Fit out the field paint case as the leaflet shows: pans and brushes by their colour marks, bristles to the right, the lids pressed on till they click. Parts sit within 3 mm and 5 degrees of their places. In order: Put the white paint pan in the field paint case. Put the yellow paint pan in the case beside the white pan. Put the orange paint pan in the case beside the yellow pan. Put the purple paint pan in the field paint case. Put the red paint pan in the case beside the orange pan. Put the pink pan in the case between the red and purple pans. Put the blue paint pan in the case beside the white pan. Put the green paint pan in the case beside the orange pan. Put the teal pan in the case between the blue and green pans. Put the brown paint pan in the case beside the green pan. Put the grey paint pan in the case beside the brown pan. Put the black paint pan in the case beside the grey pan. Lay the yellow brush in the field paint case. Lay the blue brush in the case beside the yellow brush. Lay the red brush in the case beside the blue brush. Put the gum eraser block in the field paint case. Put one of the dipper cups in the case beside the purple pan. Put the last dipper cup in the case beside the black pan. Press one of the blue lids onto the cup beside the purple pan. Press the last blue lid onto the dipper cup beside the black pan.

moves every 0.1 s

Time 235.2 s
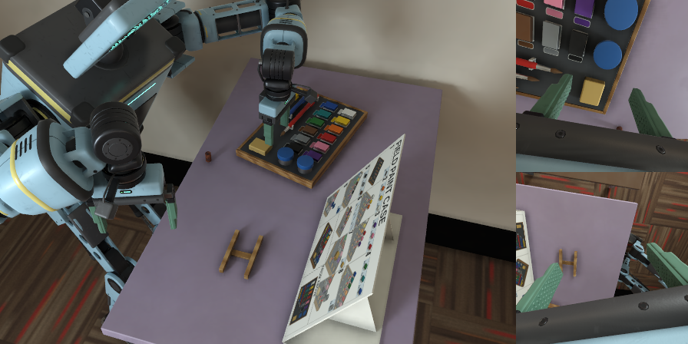C546 R443689398500600500400500492110e375667384 L505740517500600500451500413075e512694593

L466477524
L467480524
L473484519
L479489514
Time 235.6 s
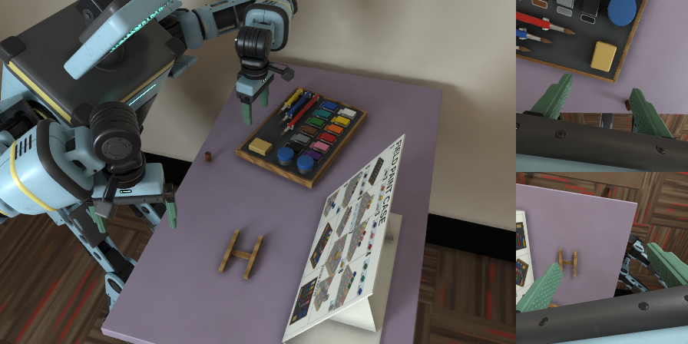C546 R443689398500600500400500492110e376667384 L492732526501600500451500413075e509690600

L488494508
hold
hold
hold
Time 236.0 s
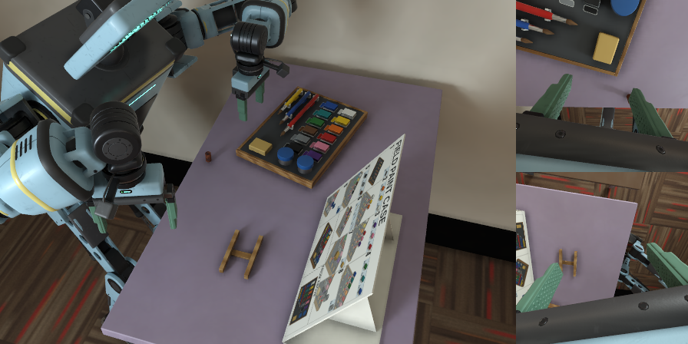C546 R443689398500600500400500492110e376667384 L490731527500600500451500413075e508689602

hold
hold
hold
hold
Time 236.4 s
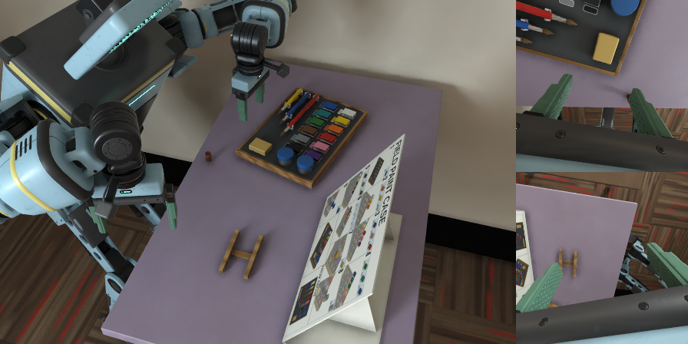C546 R443689398500600500400500492110e376667384 L490731527500600500451500413075e508689602

hold
hold
hold
hold
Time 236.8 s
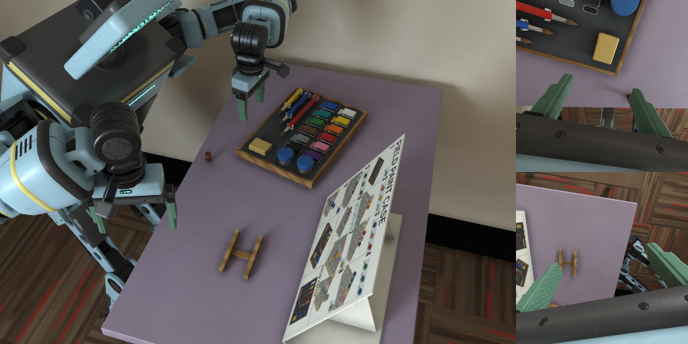C546 R443689398500600500400500492110e376667384 L490731527500600500451500413075e508689602

done
